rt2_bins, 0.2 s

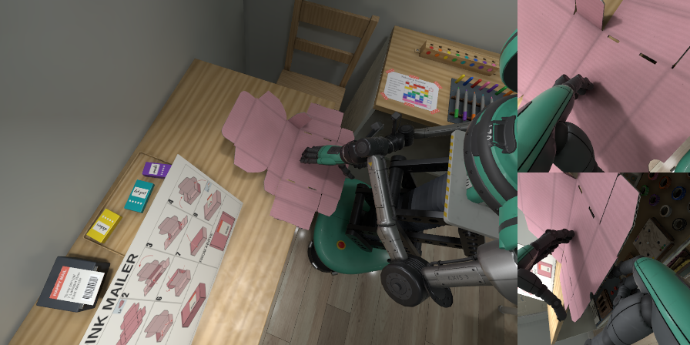R 253 -30 807, 22 96 19, 80 -7 -60, 72, tips 15 -12 123, 15 105 123, 6 43 75, -10 40 66, -22 39 60. L 351 23 817, -20 14 -97, -94 25 23, 96, tips 15 36 106, 21 -130 107, 4 -131 107, -13 -131 105, -31 -124 85. Base. Camera 472 417 1570, 11 -36 -93, -93 -36 2

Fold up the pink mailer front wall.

0 128 128 128 128 128 128 65 128 128 128 128 128 128 128 128 128 128 128 128 128 128 128 128 128 128 128 128 128 0 128 128 128 128 128 128 128 129 129 128 128 128 128 128 128 128 128 128
